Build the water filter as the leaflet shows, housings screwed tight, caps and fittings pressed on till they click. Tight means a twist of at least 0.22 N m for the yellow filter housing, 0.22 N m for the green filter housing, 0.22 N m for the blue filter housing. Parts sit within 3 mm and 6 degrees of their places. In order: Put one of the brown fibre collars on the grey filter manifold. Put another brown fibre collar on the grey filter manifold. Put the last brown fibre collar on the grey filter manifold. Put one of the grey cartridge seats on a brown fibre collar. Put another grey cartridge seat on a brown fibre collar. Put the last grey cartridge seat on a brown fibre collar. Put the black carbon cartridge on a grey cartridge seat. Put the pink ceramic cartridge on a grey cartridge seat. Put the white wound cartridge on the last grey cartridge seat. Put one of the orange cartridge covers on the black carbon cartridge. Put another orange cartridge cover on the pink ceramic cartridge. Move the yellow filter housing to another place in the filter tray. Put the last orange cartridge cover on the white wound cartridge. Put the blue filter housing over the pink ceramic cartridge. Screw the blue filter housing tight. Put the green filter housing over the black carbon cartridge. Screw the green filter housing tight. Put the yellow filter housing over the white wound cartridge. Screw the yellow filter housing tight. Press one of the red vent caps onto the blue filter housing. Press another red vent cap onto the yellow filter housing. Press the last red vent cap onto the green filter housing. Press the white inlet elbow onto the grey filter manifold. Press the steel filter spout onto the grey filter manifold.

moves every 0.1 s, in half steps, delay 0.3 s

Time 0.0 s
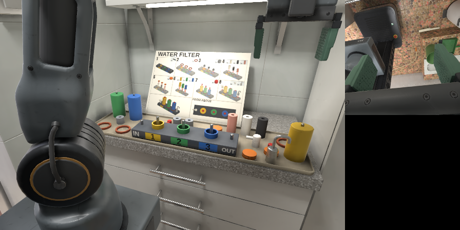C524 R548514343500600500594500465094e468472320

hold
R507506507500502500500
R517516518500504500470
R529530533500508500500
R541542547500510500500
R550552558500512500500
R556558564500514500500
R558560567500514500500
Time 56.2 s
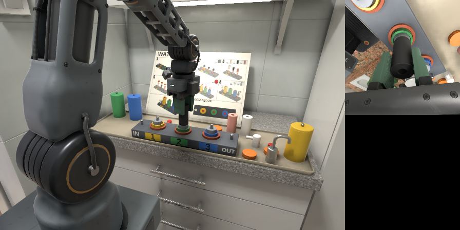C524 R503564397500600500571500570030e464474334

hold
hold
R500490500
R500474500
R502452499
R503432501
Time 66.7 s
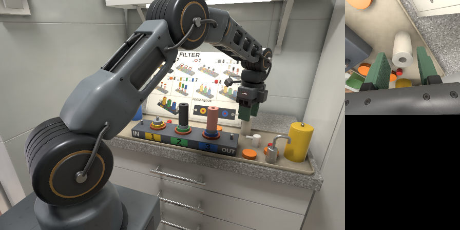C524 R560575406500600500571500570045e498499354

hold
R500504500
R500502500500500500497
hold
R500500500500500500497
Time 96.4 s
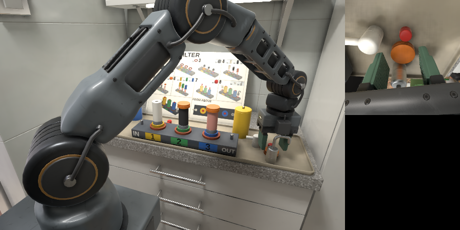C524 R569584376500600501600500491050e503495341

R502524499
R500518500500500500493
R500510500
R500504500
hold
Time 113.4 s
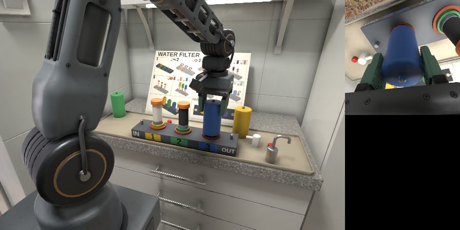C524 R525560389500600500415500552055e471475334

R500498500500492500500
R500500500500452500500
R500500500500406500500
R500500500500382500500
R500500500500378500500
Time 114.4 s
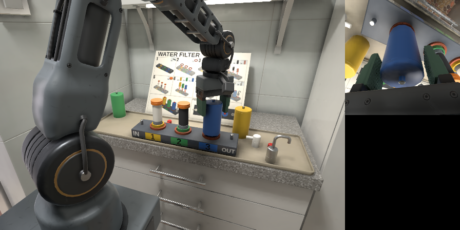C524 R525561389500600500410500457065e471475335

R500500500500376500500
R500500500500376500500
R500500500500376500500
R500500500500378500500
R500500500500378500500
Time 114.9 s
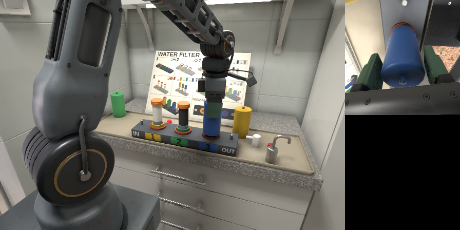C524 R525561389500600500499500400065e471475334

R500500500500376500500
R500500500500378500500
R500500500500378500500
R500500500500376500500
R500500500499376498500
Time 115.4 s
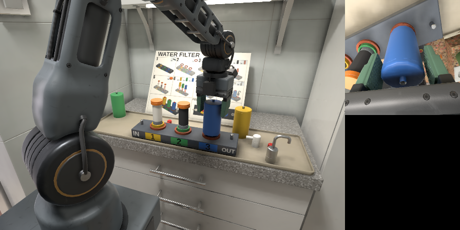C524 R525561389500600501589501455065e471475334

R500500500499378498500
R500500500500378500500
R500500500500378500500
R500500500500378500500
R500500500500376500500
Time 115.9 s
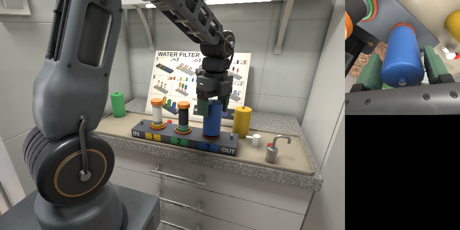C524 R525561389500600500573500568065e471475335

R500500500500376500500
R500500500500384500497
R500500500500424500500
R500500500500466500500
hold
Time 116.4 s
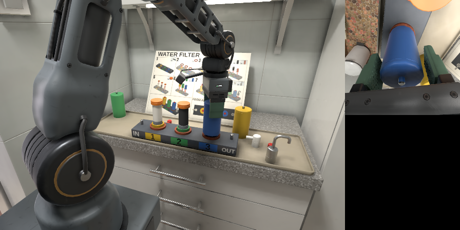C524 R525561389500600500482500598065e472475335

R500500500500498500497
hold
R500500500500502500497
hold
R498500501500500500497
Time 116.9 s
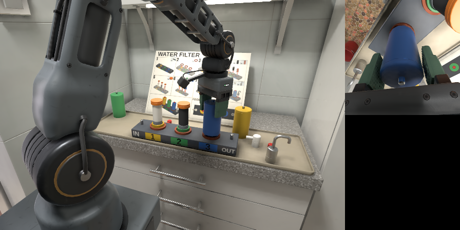C524 R525561389500600500449500586059e472475335

hold
R498500501500500500497
hold
R498500501500508500500
R498500501500550500500
R498500501500596500500
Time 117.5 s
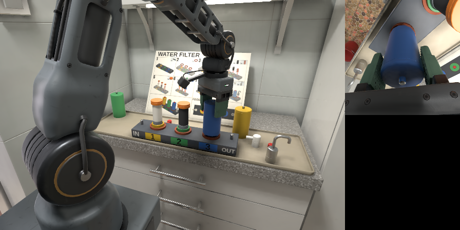C524 R525561389500600500449500586056e472475335

R498500501500620500500
R498500501500624500500
R498500501500626500500
R498500501500626500500
R498500501500626500500
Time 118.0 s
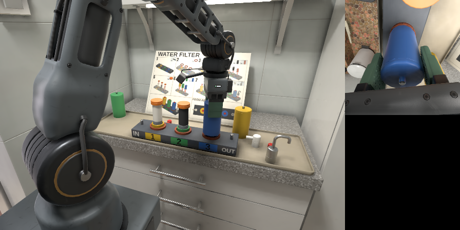C524 R525561389500600500513500599056e472475335

R498500501500626500500
R498500501500626500500
R499500503500626500500
R499500503500626500500
R499500503500626500500
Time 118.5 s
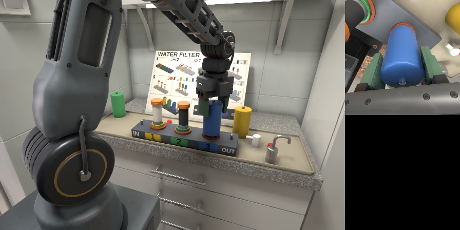C524 R525561389500600500595500531056e472475335

R499500503500626500500
R499500503500626500500
R499500503500626500500
R501500502500626500500
R501500502500626500500
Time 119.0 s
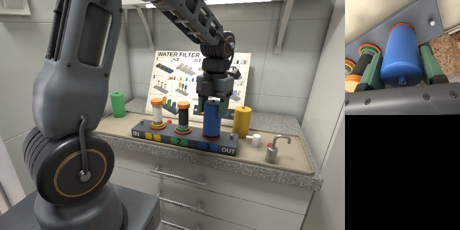C524 R525562389500600500561500421056e472475335

R500500500500626500500
R500500500500624500500
R500500500500624500500
R500500500500624500500
R500500500500624500500
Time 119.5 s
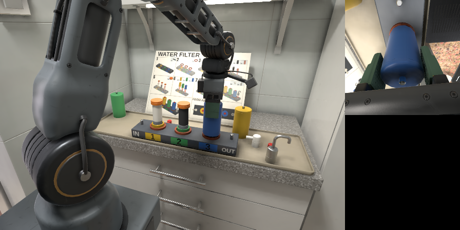C524 R525562389500600500455500411056e472475335

R500500500500624500500
R500500500500624500500
R500500500500624500500
R500500500500616500509
R498500501500574500500
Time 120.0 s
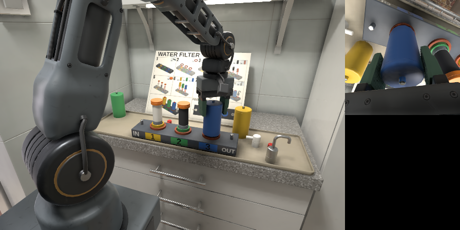C524 R525562389500600500400500502056e472475335

R498500501500528500500
hold
hold
hold
R500500500500492500500
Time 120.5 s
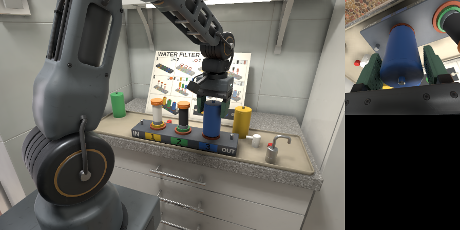C524 R525562389500600500416500554065e472475335

R500500500500450500500
R502500499500406500500
R500500500500382500500
R500500500500378500500
R500500500500376500500
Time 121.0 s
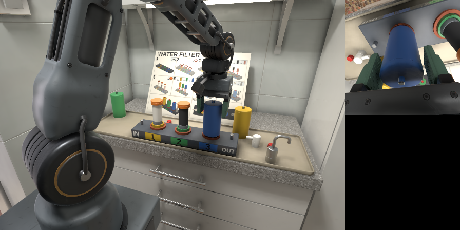C524 R525562389500600500403500523065e472475335

R500498500500376500500
R500498500500378500500
R500500500500376500500
R500500500500376500500
R500500500500376500500
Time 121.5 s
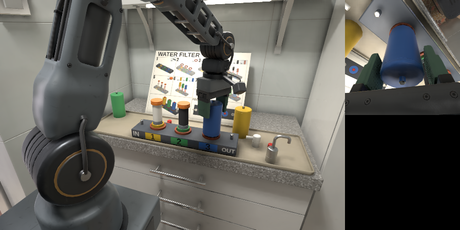C524 R525562389500600500436500423065e471475335

R500500500500376500500
R500500500500378500500
R500500500500378500500
R500500500500376500500
R500500500500376500500
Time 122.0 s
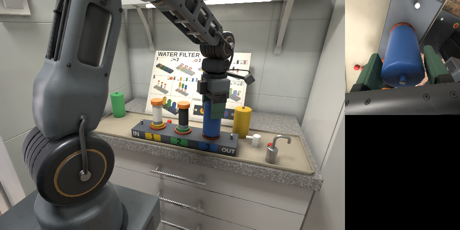C524 R525562389500600501541501409065e472475335

R502500499500376500500
R502500499500378500500
R500500500499378498500
R500500500499376498500
R500500500500376500500
